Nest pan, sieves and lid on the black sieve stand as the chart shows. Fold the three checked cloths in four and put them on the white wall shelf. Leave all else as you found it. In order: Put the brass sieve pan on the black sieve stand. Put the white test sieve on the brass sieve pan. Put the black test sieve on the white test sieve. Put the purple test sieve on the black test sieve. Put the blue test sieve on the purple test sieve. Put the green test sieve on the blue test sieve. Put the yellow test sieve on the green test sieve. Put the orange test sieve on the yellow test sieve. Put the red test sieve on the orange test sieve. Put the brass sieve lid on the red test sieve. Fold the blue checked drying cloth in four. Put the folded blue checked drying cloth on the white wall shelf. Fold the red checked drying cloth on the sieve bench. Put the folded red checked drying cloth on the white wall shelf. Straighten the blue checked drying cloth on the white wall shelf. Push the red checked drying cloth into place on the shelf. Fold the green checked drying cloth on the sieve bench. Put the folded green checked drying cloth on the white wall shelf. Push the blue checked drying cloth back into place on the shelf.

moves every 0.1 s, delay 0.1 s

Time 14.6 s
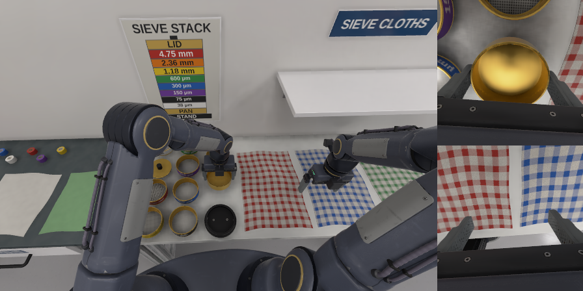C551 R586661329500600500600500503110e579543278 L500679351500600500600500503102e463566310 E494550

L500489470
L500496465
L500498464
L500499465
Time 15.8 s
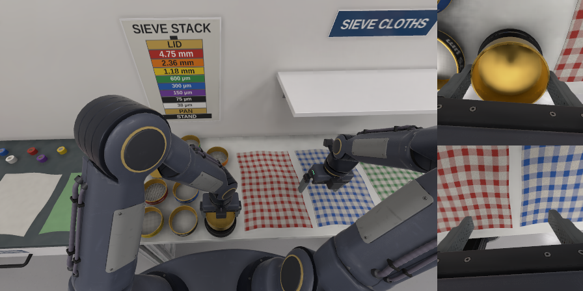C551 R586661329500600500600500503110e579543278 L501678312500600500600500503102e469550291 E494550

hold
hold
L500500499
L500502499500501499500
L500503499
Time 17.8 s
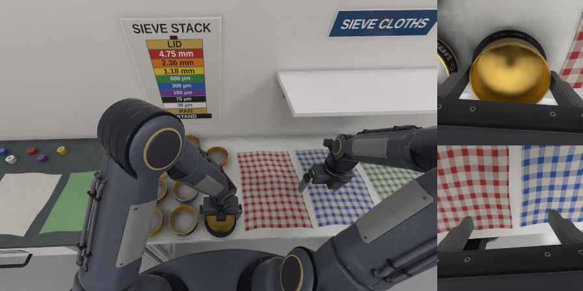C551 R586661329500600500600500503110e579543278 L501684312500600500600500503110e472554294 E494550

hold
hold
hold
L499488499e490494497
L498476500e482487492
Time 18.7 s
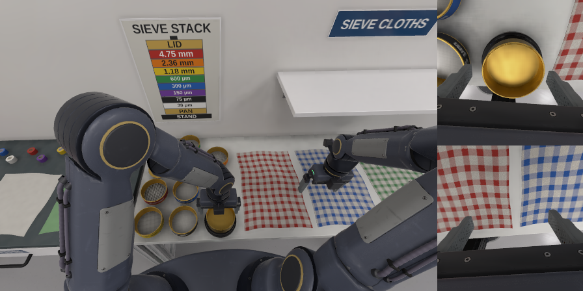C551 R586661329500600500600500503110e579543278 L499672315501600500600499503110e462548290 E494550

L469499537e478507515
L470500536500500501500e480508515
L470500535
L470500535
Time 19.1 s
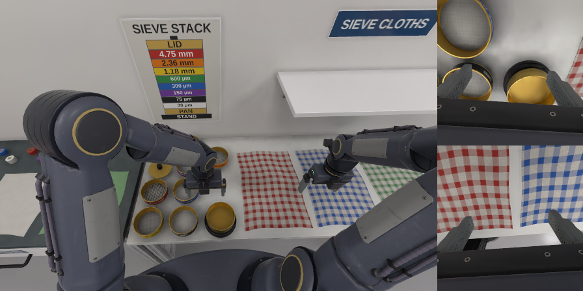C551 R586661329500600500600500503110e579543278 L485670333500600500600500503110e449551297 E494550

L469500536
L469499537
L470499536
L470500536
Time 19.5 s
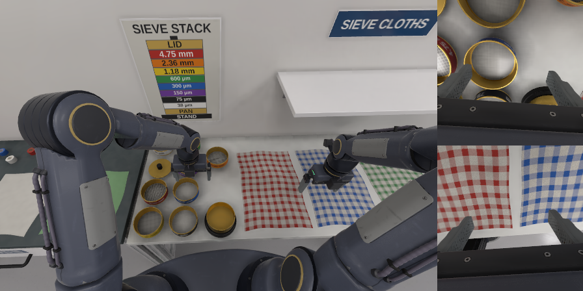C551 R586661329500600500600500503110e579543278 L471670349500600500600500503110e442556302 E494550

L469500537
L470500536
L469499537
L470499536
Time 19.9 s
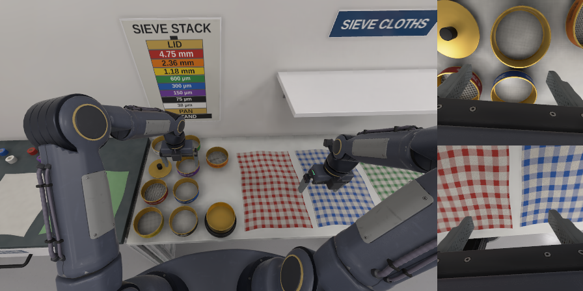C551 R586661329500600500600500503110e579543278 L458670365500600500600500503110e436564309 E494550

L470500536
L470500536
L470499536
L470501536
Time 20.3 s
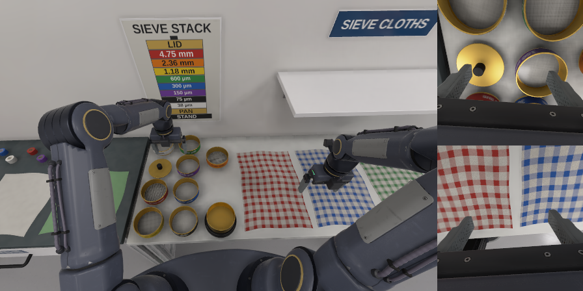C551 R586661329500600500600500503110e579543278 L447670380500600500600500503110e432571314 E494550

L473509534
L475516532
L482518524
L490516514
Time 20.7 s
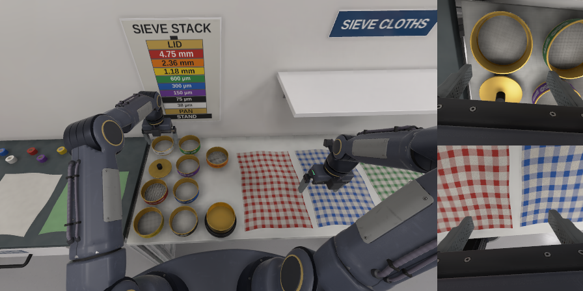C551 R586661329500600500600500503110e579543278 L435674395500600499600500503110e430587322 E494550

L496509506
hold
hold
L500499499
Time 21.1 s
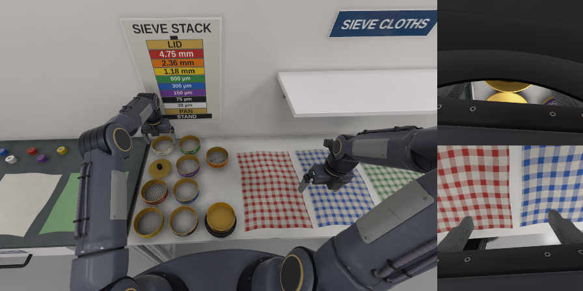C551 R586661329500600500600500503110e579543277 L432678399500600500600500503110e431595324 E494550

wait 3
L501500499
hold
L500499499
hold
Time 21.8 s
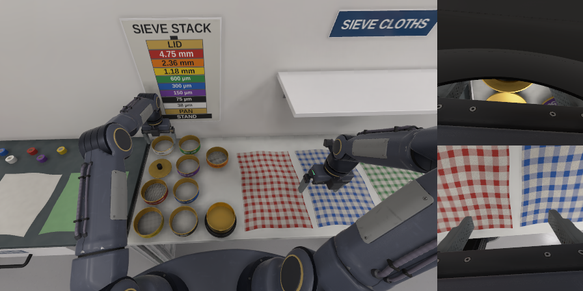C551 R586661329500600500600500503110e579543278 L432678399500600500600500503110e431595324 E494550

hold
L499502500
L499506502
L499510502
L499512502
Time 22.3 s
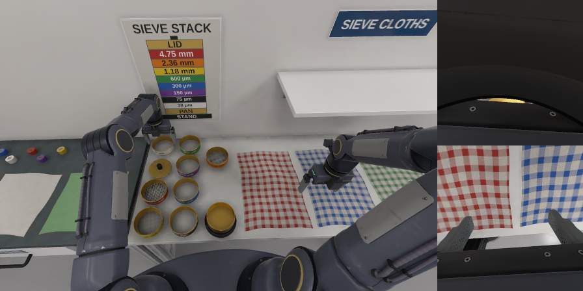C551 R586661329500600500600500503110e579543278 L432680400500600500600500503110e431596325 E494550

L499513501
L499513500
L499510499
L500506499
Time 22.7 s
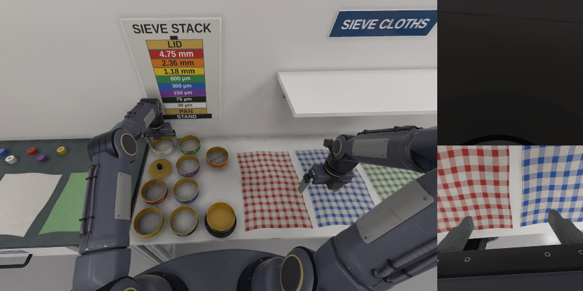C551 R586661329500600500600500503110e579543277 L432687401500600500600500503110e432602326 E494550

L500503498
hold
hold
L500499499
L500499499500500500486
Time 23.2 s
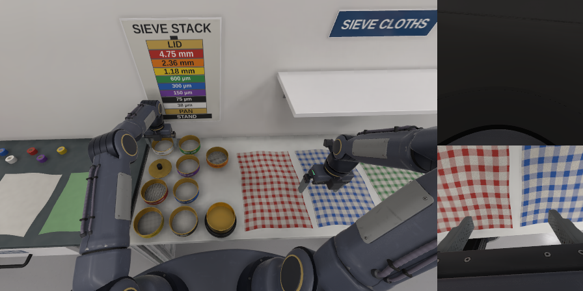C551 R586661329500600500600500503110e579543277 L432688401500600500600500503110e432602326 E494550

hold
hold
hold
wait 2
L500499499500500500490
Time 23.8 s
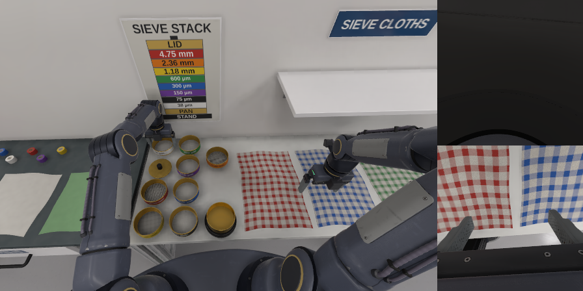C551 R586661329500600500600500503110e579543278 L432687401500600500600500503101e432602326 E494550

L500499499500500500490
L500499499500500500490
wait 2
L499488499
L500476497
L506466491
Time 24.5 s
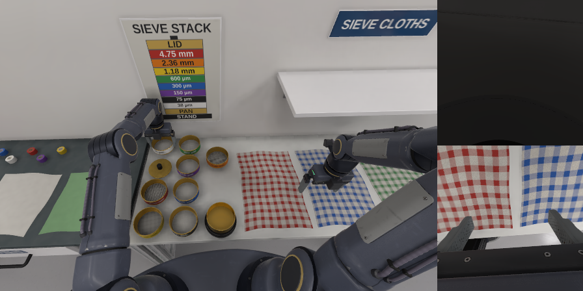C551 R586661329500600500600500503110e579543277 L432684401500600500600500503101e432602326 E494550

L512463483
L519468474
L524479466
L528486462
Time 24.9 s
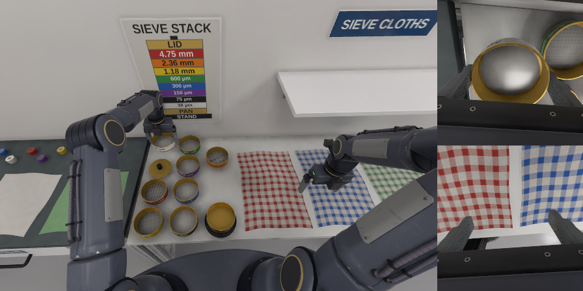C551 R586661329500600500600500503110e579543277 L439671392500600500600500503101e432584321 E494550

L529490461
L529493461
L529496461
L529498461e506479484
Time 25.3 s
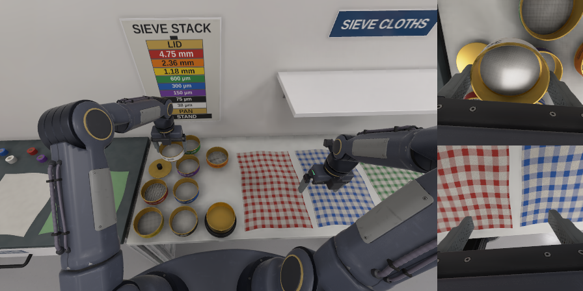C551 R586661329500600500600500503110e579543278 L453667373500600500600500503101e435565310 E494550

L529499461
L529499462
L530498461
L529499461
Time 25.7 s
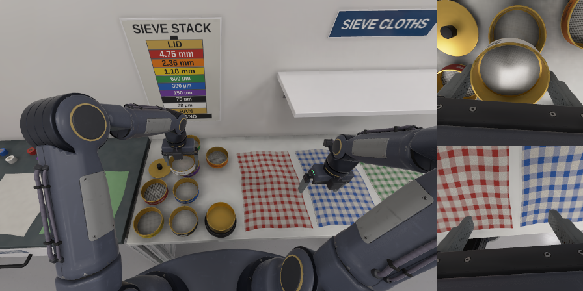C551 R586661329500600500600500503110e579543278 L464667359500600500600500503101e438559305 E494550

L530499460
L529499461
L529499461
L530499461
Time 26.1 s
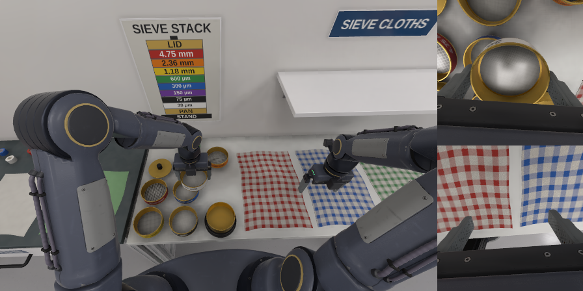C551 R586661329500600500600500503110e579543278 L478667342500600500600500503101e445553299 E494550

L529499462
L529499460
L528499461
L530501461
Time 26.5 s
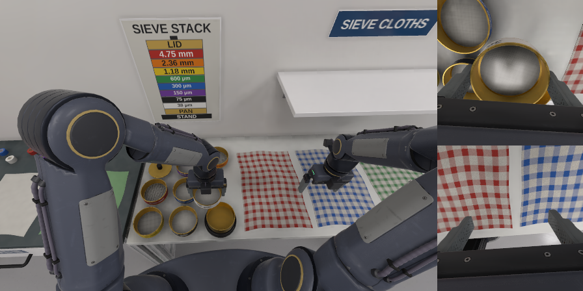C551 R586661329500600500600500503110e579543278 L493667323500600500600500503101e455547291 E494550

L527504464
L518509475
L508514487
L502510496
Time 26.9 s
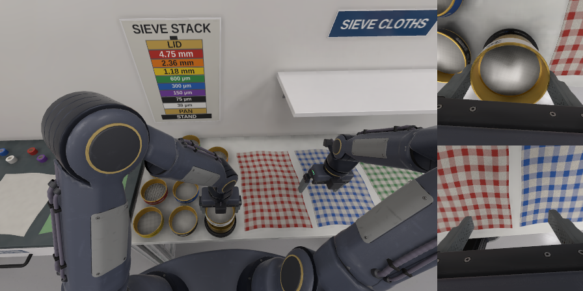C551 R586661329500600500600500503110e579543278 L501670313500600500600500503101e462547288 E494550

hold
hold
hold
L499500499
L499502499
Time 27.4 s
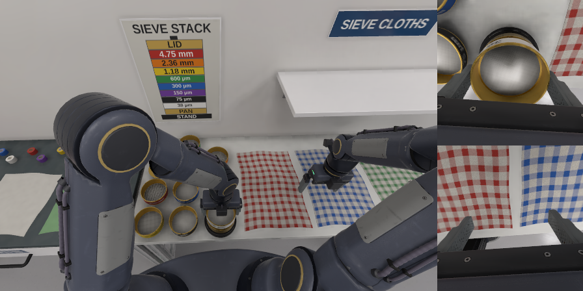C551 R586661329500600500600500503110e579543278 L501672313500600500600500503101e465548289 E494550

L499504499
L499505499
L498506499
L499505499
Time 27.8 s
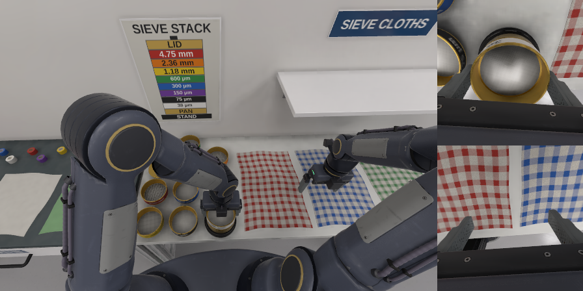C551 R586661329500600500600500503110e579543278 L501675312500600500600500503101e466549290 E494550

L499503499
L499502499
L499502499
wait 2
L499502499500500500510
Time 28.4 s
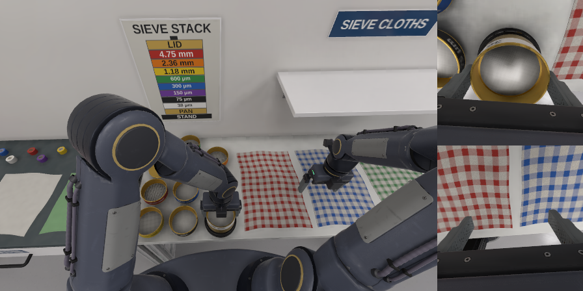C551 R586661329500600500600500503110e579543278 L501676313500600500600500503101e467550291 E494550

hold
hold
hold
hold
hold
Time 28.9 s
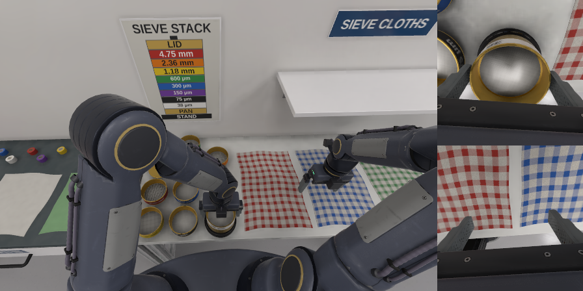C551 R586661329500600500600500503110e579543278 L501676313500600500600500503110e467550291 E494550

hold
hold
L499490499
L498479499
L491471498
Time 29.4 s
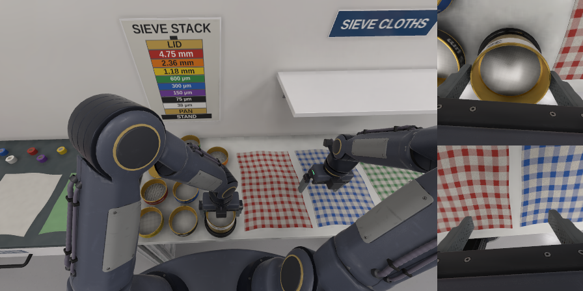C551 R586661329500600500600500503110e579543278 L501673312500600500600500503110e464548289 E494550

L481471497
L470481497
L461493497
L457499497
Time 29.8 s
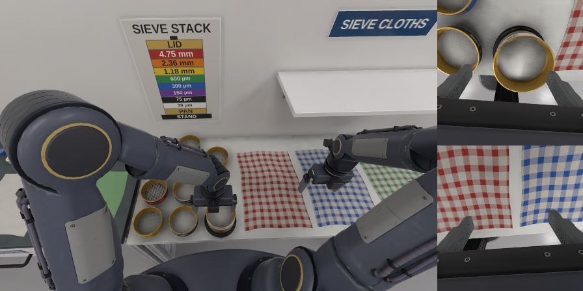C551 R586661329500600500600500503110e579543278 L493664312500600500600500503110e455543284 E494550

L457501496
L457503496
L461507496
L474520497
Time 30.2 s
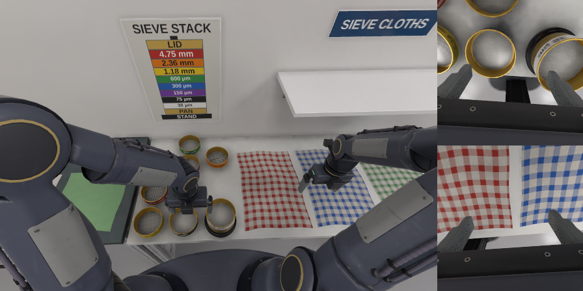C551 R586661329500600500600500503110e579543278 L475665311500600500600500503110e443541280 E494550

L488532499
L496530499
L499522499
L500510499
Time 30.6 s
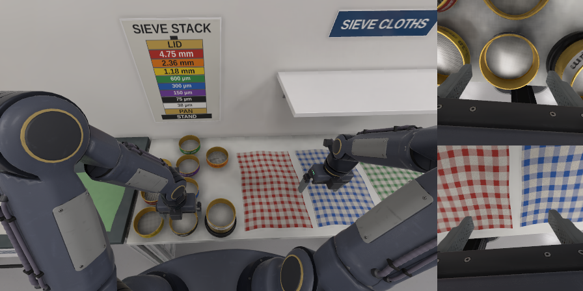C551 R586661329500600500600500503110e579543278 L467677310500600499600500503110e446546290 E494550

hold
hold
L499504499
L499510499
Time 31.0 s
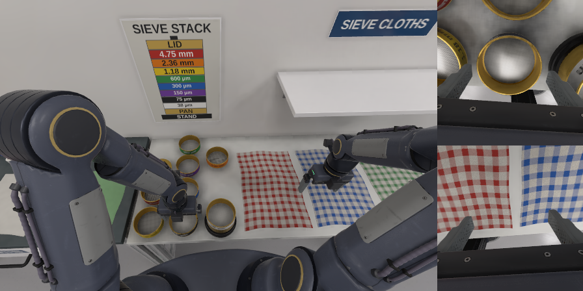C551 R586661329500600500600500503110e579543278 L468678310500600500600500503110e447547291 E494550

L499514500
L500516500
L499515499
L499510499
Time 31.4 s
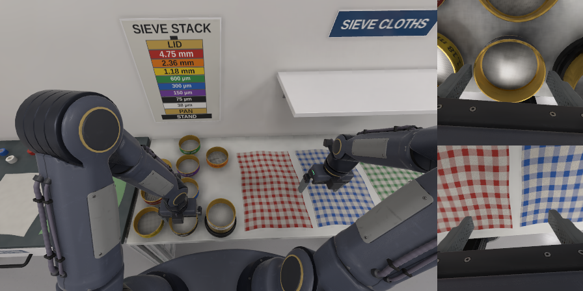C551 R586661329500600500600500503110e579543278 L467684310500600500600500503110e452550296 E494550

hold
L500501499
hold
hold
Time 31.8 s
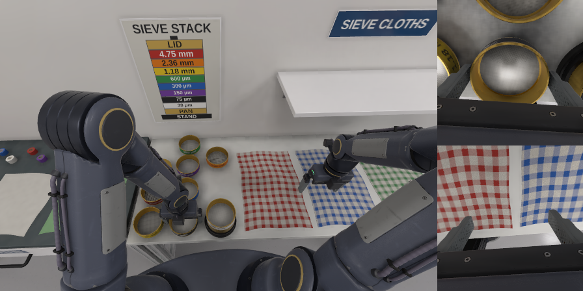C551 R586661329500600500600500503110e579543278 L467687310500600500600500503110e454552298 E494550

L499499499501500500486
hold
hold
hold
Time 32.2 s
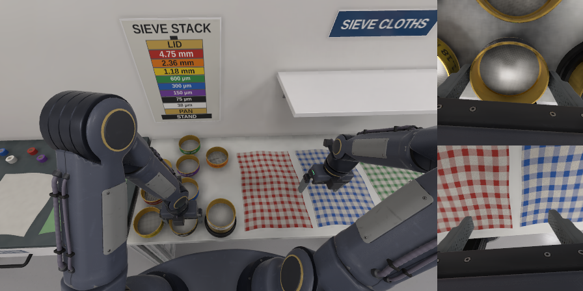C551 R586661329500600500600500503110e579543278 L467687310500600501600500503109e455552298 E494550

hold
hold
L499500499500500500490
L499500499500500500490
